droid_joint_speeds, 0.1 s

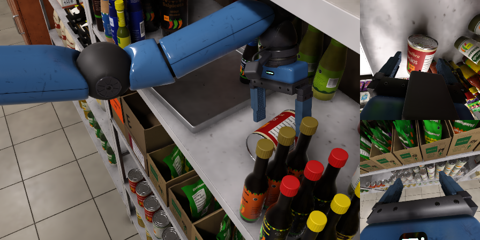R joints 10 -40 131 16 -44 163, 361 -223 1017, 75 6 -65, 3 -100 -6, 94. L joints -12 73 37 22 -108 29, 720 -3 1285, -6 -34 -94, 17 -93 33, 94. Torso joints 830. Camera 308 -354 1775, 34 64 -69, 88 -48 -1

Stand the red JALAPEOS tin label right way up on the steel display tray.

[0.00, 0.00, 0.00, 0.00, 0.00, 0.00, 0.00, -0.05, -0.12, 0.03, -0.01, 0.10, 0.01, 0.00, 0.000]
